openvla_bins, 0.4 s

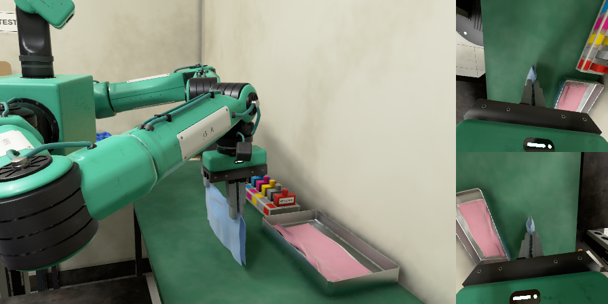R 16 114 724, 4 96 27, -94 13 -32, 3. L -44 69 901, 4 96 28, 94 -13 31, 3. Base. Camera 428, 2 -97 -25

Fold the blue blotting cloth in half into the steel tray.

174 107 117 135 134 108 5 173 107 115 137 134 106 2 128 128 128
